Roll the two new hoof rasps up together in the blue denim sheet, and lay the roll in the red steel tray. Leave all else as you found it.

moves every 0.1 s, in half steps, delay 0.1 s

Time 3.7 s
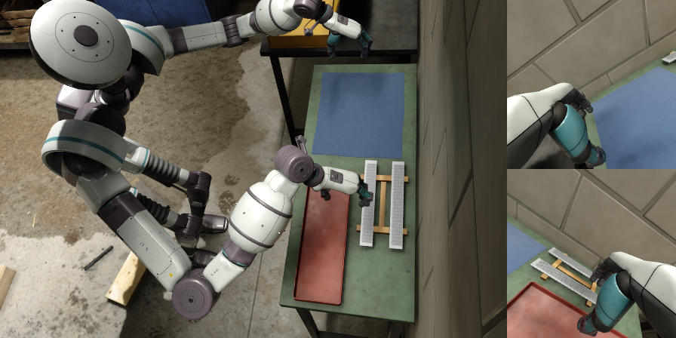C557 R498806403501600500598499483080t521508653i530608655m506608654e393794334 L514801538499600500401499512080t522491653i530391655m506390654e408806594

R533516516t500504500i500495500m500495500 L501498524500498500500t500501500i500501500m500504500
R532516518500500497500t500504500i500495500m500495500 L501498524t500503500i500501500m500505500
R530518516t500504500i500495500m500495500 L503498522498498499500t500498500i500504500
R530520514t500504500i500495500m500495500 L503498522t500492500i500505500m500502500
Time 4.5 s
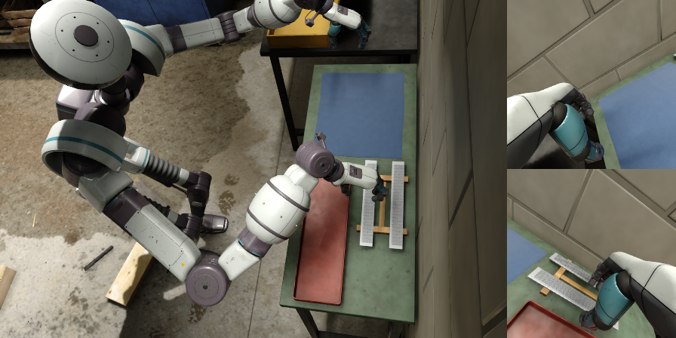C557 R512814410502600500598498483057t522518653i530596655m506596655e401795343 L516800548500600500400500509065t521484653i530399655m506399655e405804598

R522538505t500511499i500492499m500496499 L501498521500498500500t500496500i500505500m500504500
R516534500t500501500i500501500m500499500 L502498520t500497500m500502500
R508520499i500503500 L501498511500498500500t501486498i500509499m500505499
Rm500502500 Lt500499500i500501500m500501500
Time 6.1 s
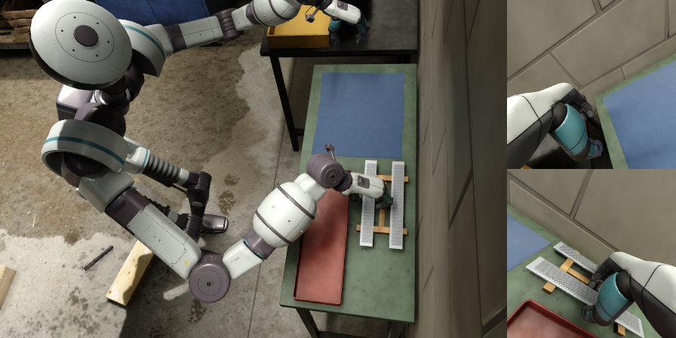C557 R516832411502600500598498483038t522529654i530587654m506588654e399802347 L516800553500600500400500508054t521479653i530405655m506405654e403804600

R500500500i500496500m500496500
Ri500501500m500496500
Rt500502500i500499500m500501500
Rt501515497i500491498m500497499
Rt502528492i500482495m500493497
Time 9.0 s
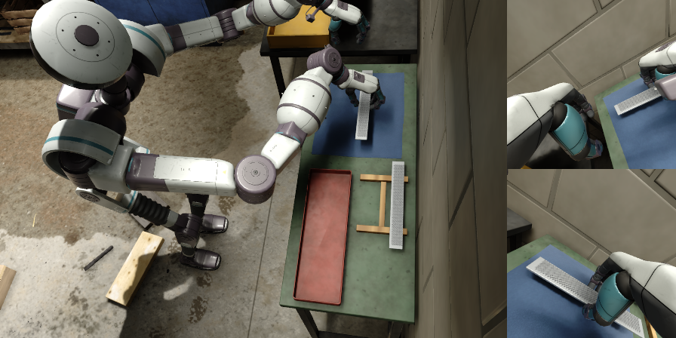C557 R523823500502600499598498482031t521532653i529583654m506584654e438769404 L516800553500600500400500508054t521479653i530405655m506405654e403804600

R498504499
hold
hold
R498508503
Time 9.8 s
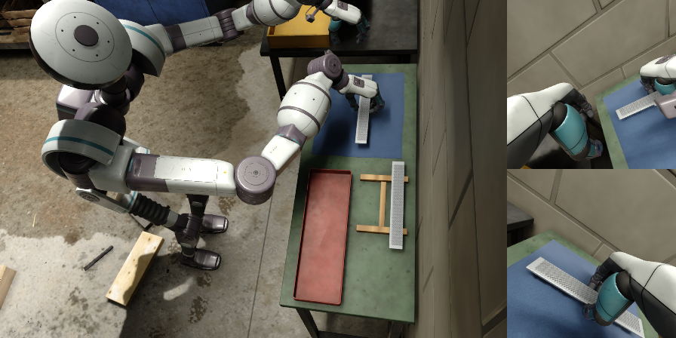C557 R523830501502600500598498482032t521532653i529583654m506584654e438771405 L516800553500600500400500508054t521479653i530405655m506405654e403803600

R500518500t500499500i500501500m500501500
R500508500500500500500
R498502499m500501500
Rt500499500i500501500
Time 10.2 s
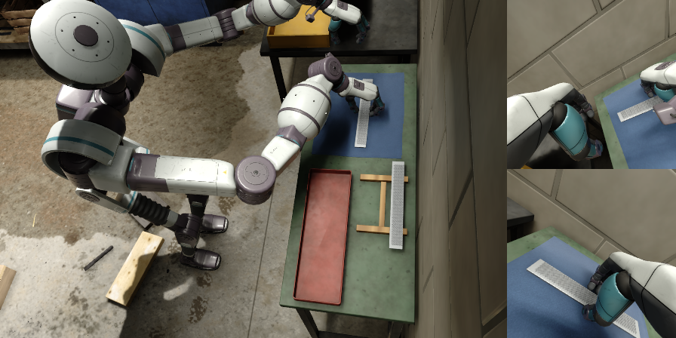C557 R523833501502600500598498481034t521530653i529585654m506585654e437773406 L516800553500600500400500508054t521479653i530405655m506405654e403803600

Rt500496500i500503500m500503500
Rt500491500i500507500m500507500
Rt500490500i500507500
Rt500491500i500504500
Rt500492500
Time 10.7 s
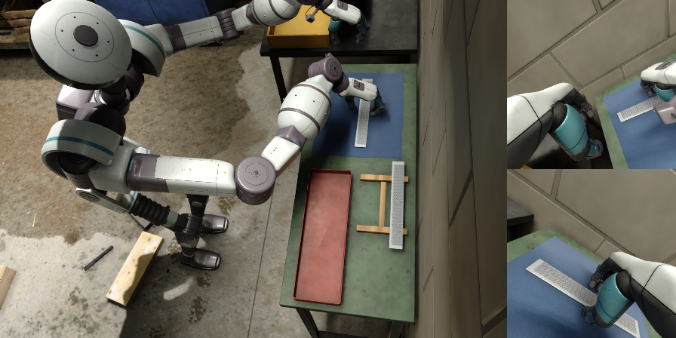C557 R523833501502600500598498481044t522526653i529591655m506591654e437773405 L516800553500600500400500508054t521479653i530405655m506405654e403803600

Rt500494501i501500500
hold
R499498502
R499482502t499496501
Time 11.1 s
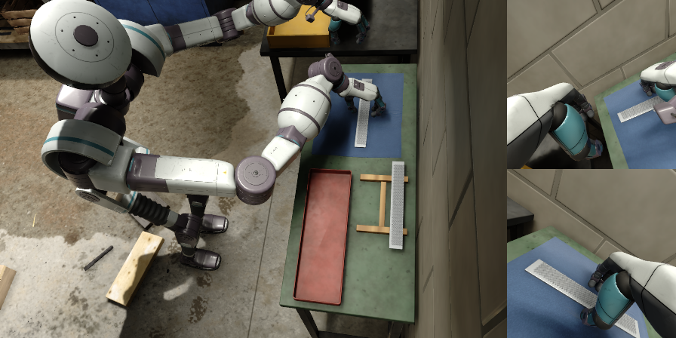C557 R523833501502600500598498481049t522523653i530592655m506592654e437773405 L516800553500600500400500508054t521479653i530405655m506405654e403803600

R498462499
R502438484t500502500
R503428467t500504499i500501500
R507444437500500497500e498478442
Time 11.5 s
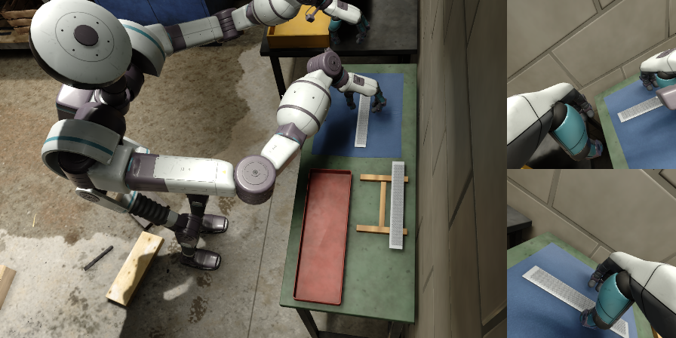C557 R523824499502600500598498481051t521520654i530592655m506592654e438769404 L516800553500600500400500508054t521479653i530405655m506405654e403803600

R512472407t500502500m500501500e488494419
R513490393500500497500e482500409
R513494390500500497500
R512496392498498496500
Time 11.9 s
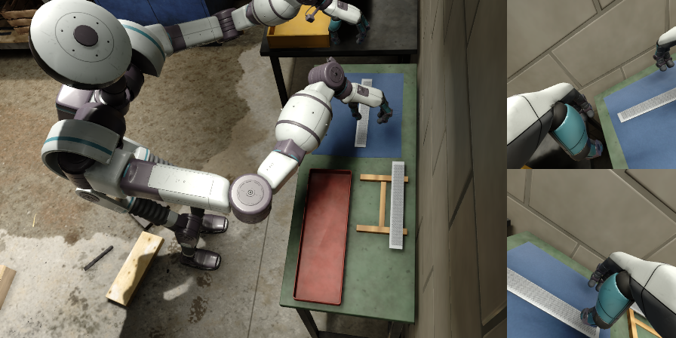C557 R525818479505600499598495482050t521523653i530593655m506593654e436766388 L516800553500600500400500508054t521479653i530405655m506405654e403804600

R513494393499498494500t500499500i500501500m500501500
R512494392
R513494390500500497500
R515496392500500497500
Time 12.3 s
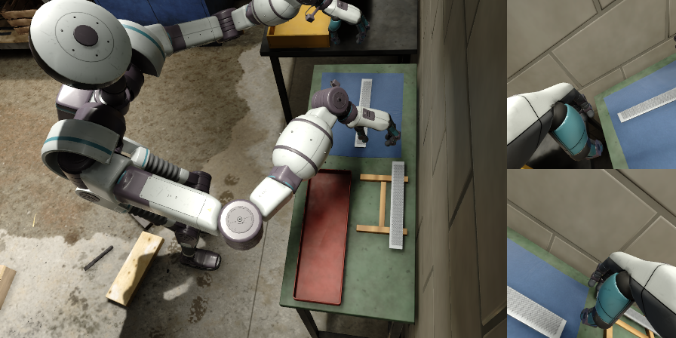C557 R528816456508600499598492483051t521522653i530594655m506594654e430765369 L516800553500600500400500508054t521479653i530405655m506405654e403804600

R512496392498500496500t500499500i500501500m500501500
R512494392498500496500e459500429
R513494393501500496500t500499500
R513498393501500496500
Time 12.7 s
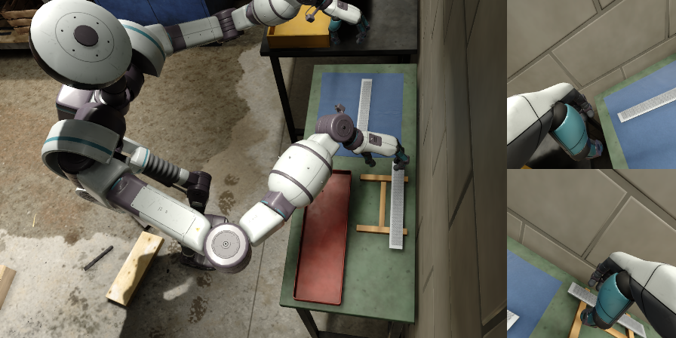C557 R531815432511599498598488483052t521522653i530594655m506595654e422764353 L516800553500600500400500508054t521479653i530405655m506405654e403804600

R512500395498500496500
R515514410498500496500
R518528432
R518538461
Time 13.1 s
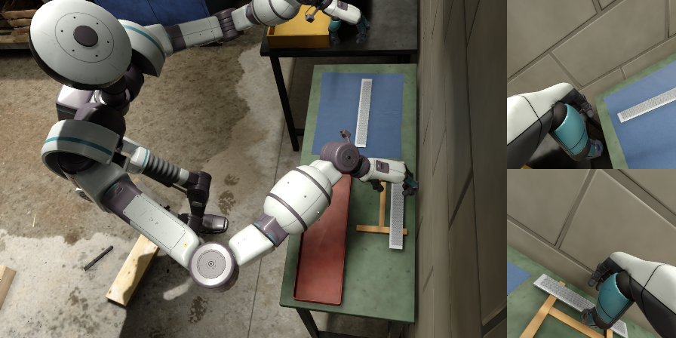C557 R534817411514599497597485483053t521521653i530595655m506595654e414764341 L516800553500600500400500508054t521479653i530405655m506405654e403804600

R516536482
R508522496
hold
R501502498
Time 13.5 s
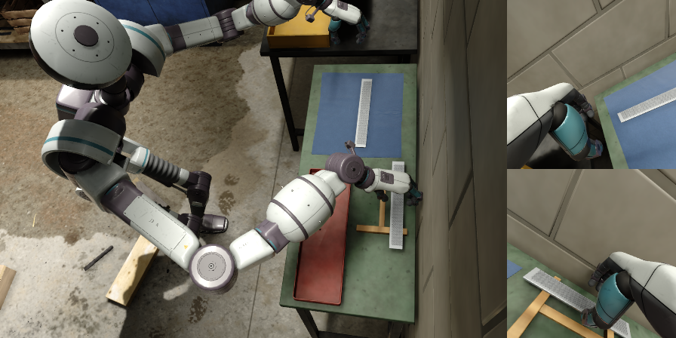C557 R537823408515599497597485483052t521521653i530595655m506594654e412766340 L516800553500600500400500508054t521479653i530405655m506405654e403804600

hold
R501504498m500502501
R501514498
R502526501500500503500t500502500i500499500m500499500
R502534501502500504500t500506500i500495500m500495500
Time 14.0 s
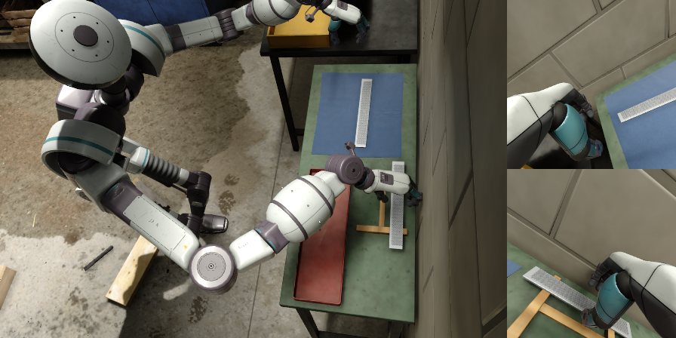C557 R537825407515599497597485483053t521521653i530595655m506595655e412767340 L516800553500600500400500508054t521479653i530405655m506405654e403804600

R502534501502500504500m500494500
R500530503502500504500t500505500i500495500m500495500
R500524503500500503500t500504500i500495500m500494500
R499516502t500504500i500495500m500494500
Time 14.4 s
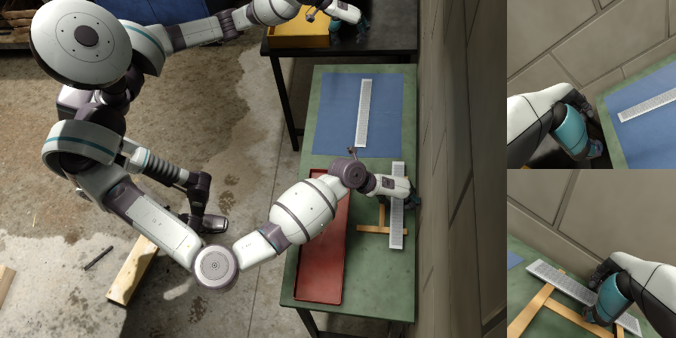C557 R537831408512599498598488483040t521528653i530589655m506588655e413770342 L516800553500600500400500508054t521479653i530405655m506405654e403804600

Rt500499500i500495500m500494500
Rt500503499i500497499m500498499
R499508502t501516496i499489497m500493497
Rt503530491i499482494m500489495
Rt504534489i499478494m501487496
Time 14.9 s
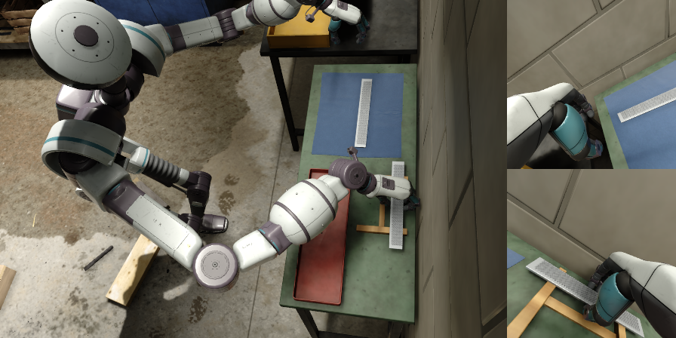C557 R537832408512599498598488483034t521531653i530585654m506585655e413770342 L516800553500600500400500508054t521479653i530405655m506405654e403804600

Rt504534489i500478494m501487496
hold
R500502500i500478493
R497486500
R492464504
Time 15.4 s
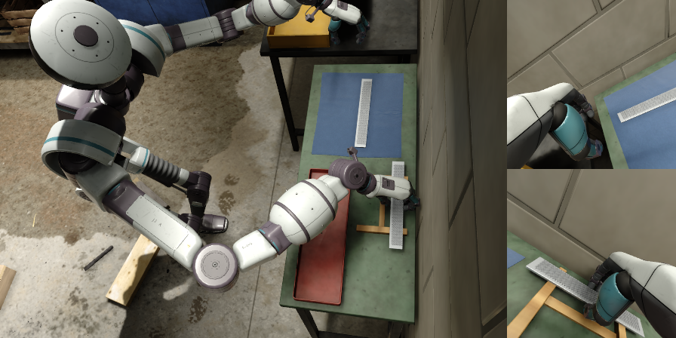C557 R537832408512599498598488483032t521532653i530584654m506585655e413770342 L516800553500600500400500508054t521479653i530405655m506405654e403804600

R490442515
R489430530500500500500
R486444560500500503500
R484466587
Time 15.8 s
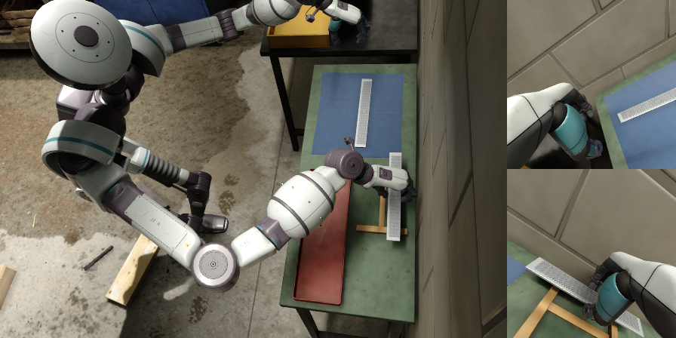C557 R535821412512599498598488483032t521532653i530584654m506585655e413766342 L516800553500600500400500508054t521479653i530405655m506405654e403804600

R486484604500500503500
R487490607500502503500
R485494608500502503500
R485492608500500503500
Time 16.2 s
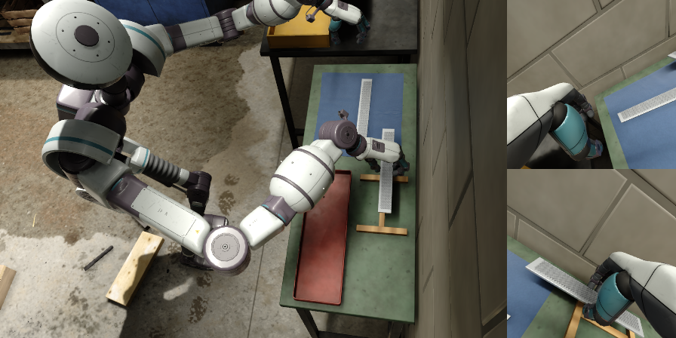C557 R531819435510600499598490482032t521532653i530584654m506584655e421765352 L516800553500600500400500508054t521479653i530405655m506405654e403804600

R485492608500500503500
R485492608500502503500
R484494610
R484492610500500503500
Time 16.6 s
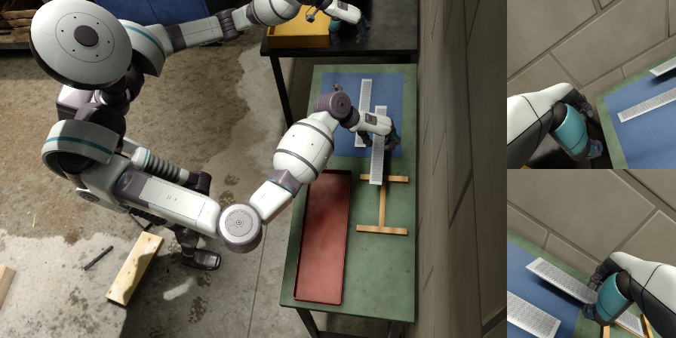C557 R528818458507600499598493481032t521532653i530584654m506584655e429765367 L516800553500600500400500508054t521479653i530405655m506405654e403803600

R485492608500500503500e528504586
R487492607500500503500
R485494608
R487496607500502503500
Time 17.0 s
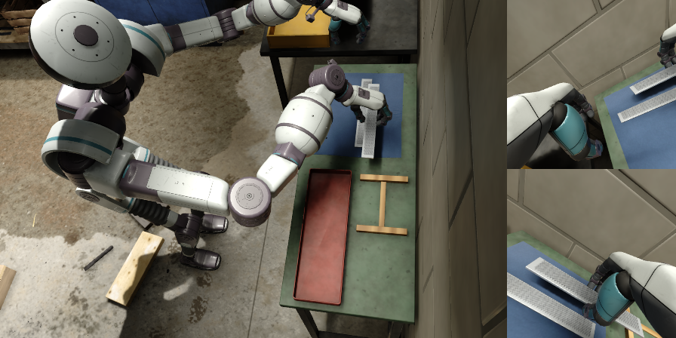C557 R525817482505600499598495481032t521532653i530584654m506584655e435766385 L516800553500600500400500508054t521479653i530405655m506405654e403803600

R488508593
R488524573
R493534541
R498534516
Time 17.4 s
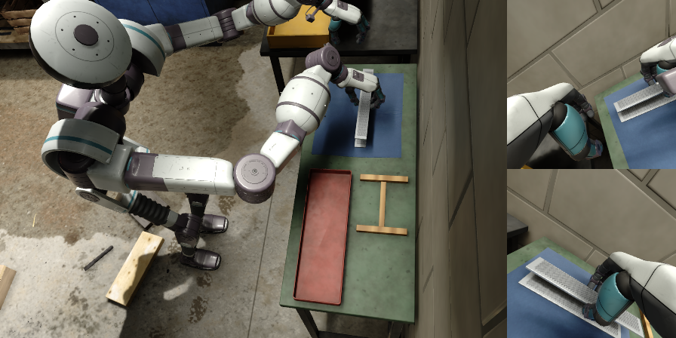C557 R523821501503600499598496480032t522532653i530584654m506584655e439766403 L516800553500600500400500508054t521479653i530405655m506405654e403803600

R499522502
hold
hold
hold
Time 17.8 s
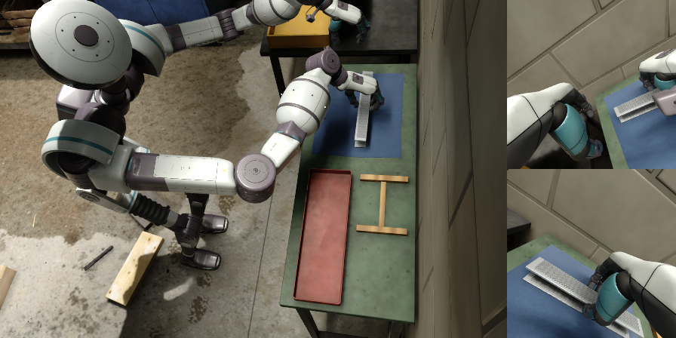C557 R523825501504600499598496480032t521532653i530584654m506584655e438769405 L516800553500600500400500508054t521479653i530405655m506405654e403803600

hold
hold
R500508500
R500518500e498518506
R500524500
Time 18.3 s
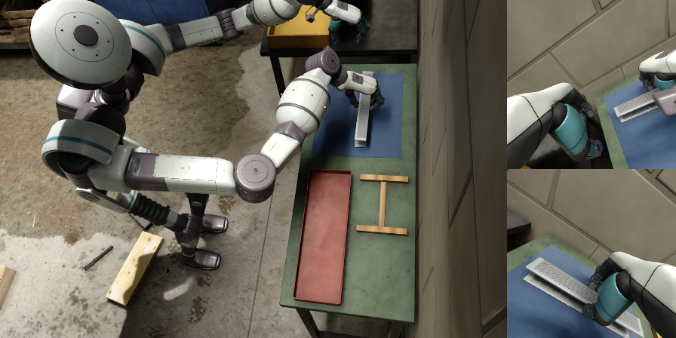C557 R523826501504600499598496480032t521532653i530584654m506584655e438769405 L516800553500600500400500508054t521479653i530405655m506405654e403803600

R500528500t503526492i499484495m500491497
R498526499t501509498i500495499m500497499
R497522500t500499500i500501500m500501500
hold
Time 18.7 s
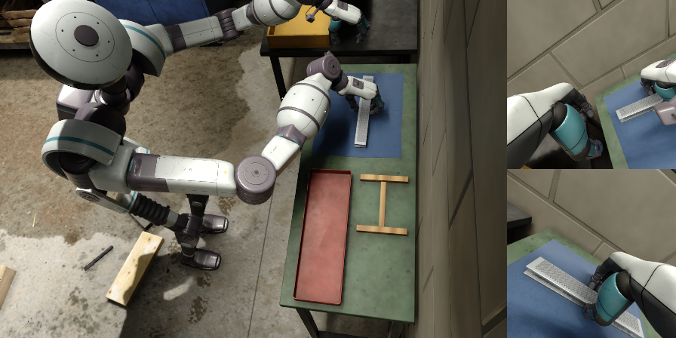C557 R523832501503600499598496480033t522531653i530584654m506585655e437773405 L516800553500600500400500508054t521479653i530405655m506405654e403804600

Ri500501500m500501500
Rt500499500m500501500
R500502500t500497500i500502500m500503500
Rt500493500i500507500m500506500
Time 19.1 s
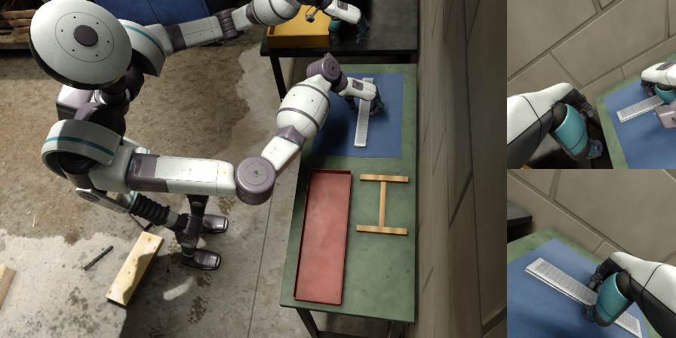C557 R523833501504600499598496480037t521529653i530586654m506587655e437774405 L516800553500600500400500508054t521479653i530405655m506405654e403803600

Rt500492500i500508500
Rt500492500i500504500
Rt500496500
Ri500498500
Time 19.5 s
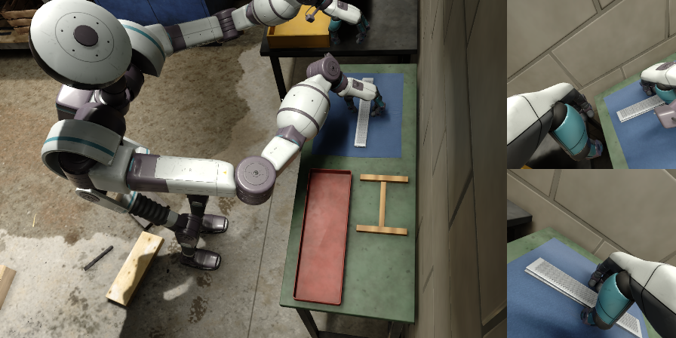C557 R523833501504600499598496480049t521523653i530593655m506592655e437774406 L516800553500600500400500508054t521479653i530405655m506405654e403804600

Ri500499500
R501490496 L509506495
R503472492t500499501 L521514486500502500500
R508458483 L537528476500504500500
R512454472i500501500m500501499 L550540466500506500500
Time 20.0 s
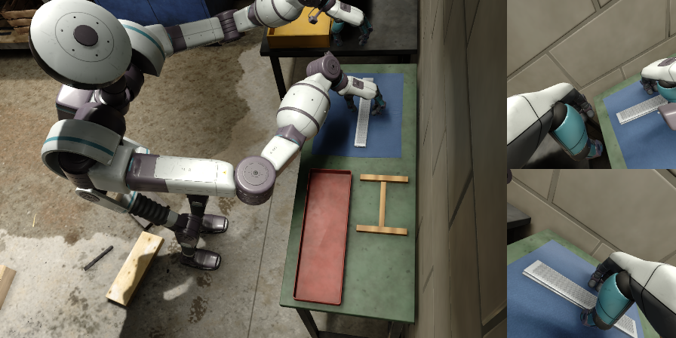C557 R523829500504600499598496480050t521522653i530592655m506592655e437772405 L519802551500600500400500508054t521479653i530405655m506405654e405804599

R520466449500500503500 L561548459500506500500
R530482427t500501500m500501500 L566548455501506498500
R534494415502498504500t500499499i500502500m500502500 L566550455501508498500
R534498409502498504500t500500499i500501500m500501500e489502443 L566552455501508498500
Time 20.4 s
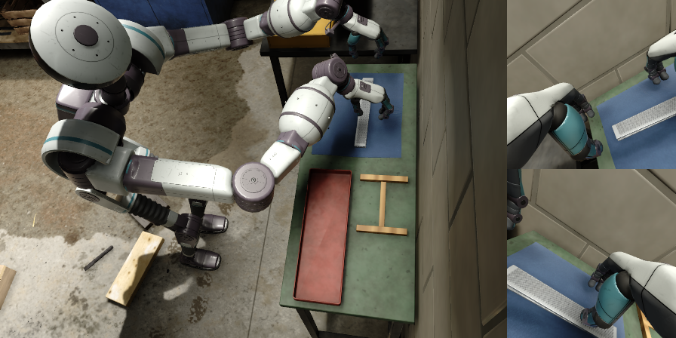C557 R528823488503600499598497480051t521522654i530593655m506594654e438767397 L532813542499600500401499513054t521479653i530405655m506405654e412807589

R531502415500498503500t500498500i500502500m500502500 L561548462500506497500
R528510426500498503500 L553544465500506497500
R524514440 L541540474
R520520452 L532536479
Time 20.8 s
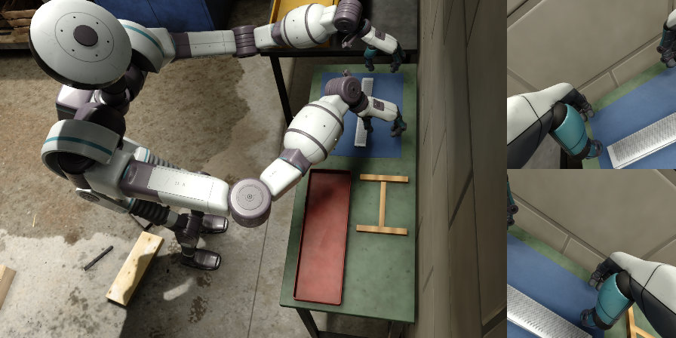C557 R535825470500600500598500482054t521520653i530595655m506595654e435768386 L545823534499600500402499518054t521479653i530405655m506405654e420808579

R513524467 L524532483
R510524475 L520528488
R506516487 L513516493
L504506498
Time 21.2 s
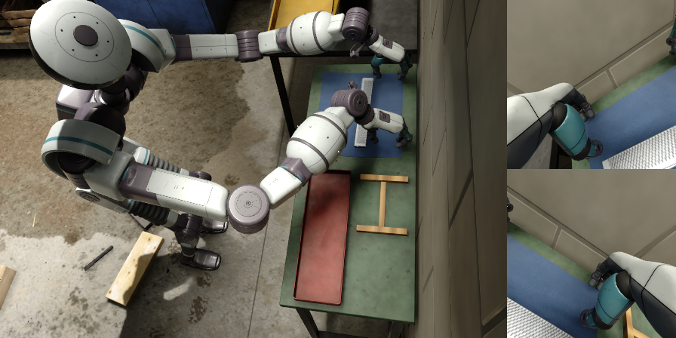C557 R538830463500600500598500482055t521520653i530595655m506596654e434769382 L550829531500600500402500518054t521479653i530405655m506405654e423809573

hold
L499500502
Rt500501500m500499500 Lt500499500i500501500m500501500
R500508500 L502508497t500498500
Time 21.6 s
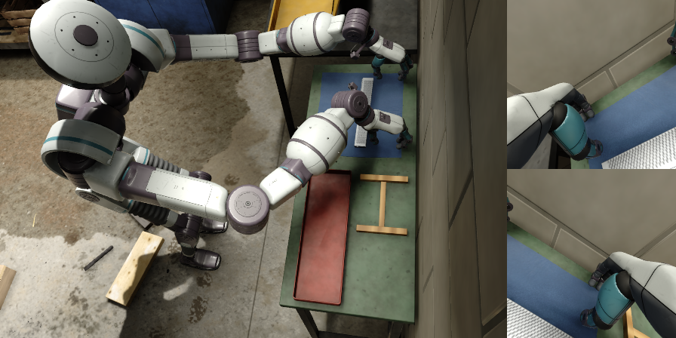C557 R537830463500600500598500482055t521520653i530595655m506596654e433770381 L550830531500600500402500518054t521479653i530405655m506405654e423809573

R498516499 L506516492t500491499i500505499m500503499
R499520502 L506522492t500498500i500502500m500502500
R500520500 L504522495t500495499i500504500m500502500
R500518500 L500520497t500503500i500499500
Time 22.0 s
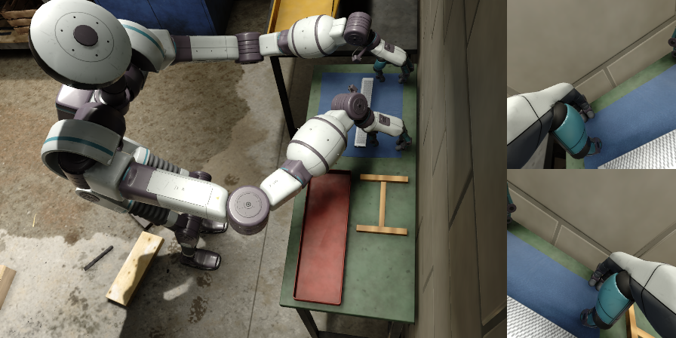C557 R537833463500600500598500482053t521521653i530595655m506595654e433771382 L551833529500600500402500518046t522474653i530408654m506407654e423810572

R500514500 L498518499i500499500
R500516500 L500518500m499500500
R500514500i500499500 Lt500505501
L503518500
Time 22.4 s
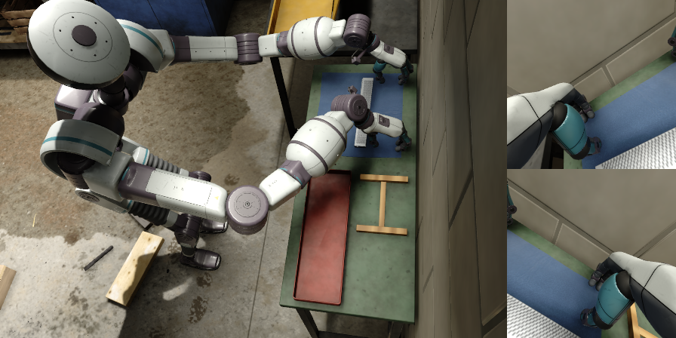C557 R537834463500600500598500482053t521522653i530596654m506595654e433772382 L551834529501600500402501518045t521473652i530408654m506408654e423811571

Lt500506501m500499500
Rt500498500 Lt500506501
Rm500501500 L500518500m500499501
Rt500499500m500500501
R500512500 L497518500499500502500t500502500
R497512500500498503500t501507500i500496500m500498500 L496516502500500503500t501495500i500504500m500502500
R494512501t501513498i500492499m500496499 L494516501500500503500t501488498i500508499m500504499
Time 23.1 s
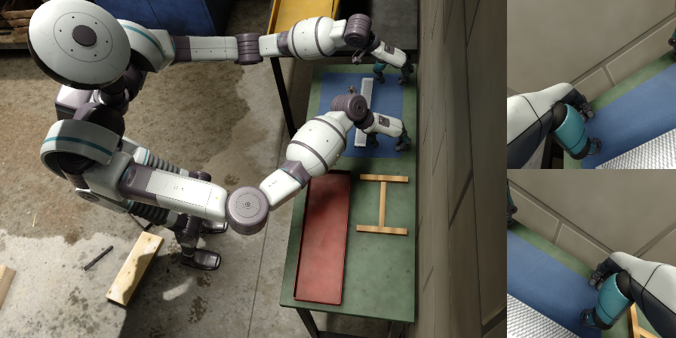C557 R537834463500600500598500482053t521522653i530595654m506595655e433772382 L551834529500600500402500518046t521474653i530408654m506408654e423811571

R492512501t501516498i500489499m500494499 L492514501t501485498i500511499m500506499
R492512501t501514497i500490498m500494499 L492514501t501487497i500509498m500506499
R493512502t501511498i500491499m500494499 L493514502t501490498i500508498m500505499
R493510502t500507499i500493499m500495500 L493512502t501494499i500506499m500504500
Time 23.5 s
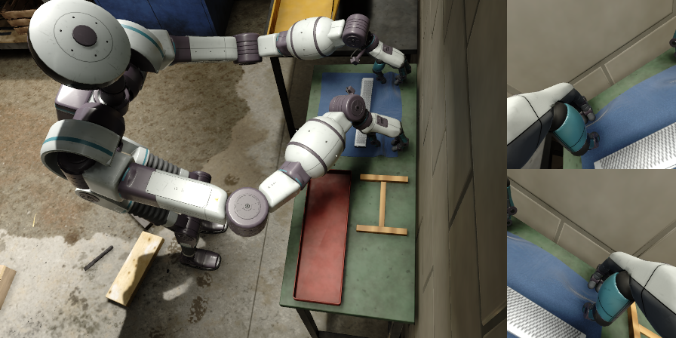C557 R535834464500600501598500483031t522536651i530586653m506589653e433772381 L549834529500600500402500518025t522460651i529417653m506413653e422811572

R492510501t500505500i500495500m500496500 L493512502t500496500m500503501
R492512501t500505500i500495500m500496500 L492510504t500497500i500504500m500503501
R492512501t500505499i500495499m500496500 L492512504t500496500i500505500m500503501
R492512501t500505499i500495499m500496500 L493512502t500496499i500505500m500503500
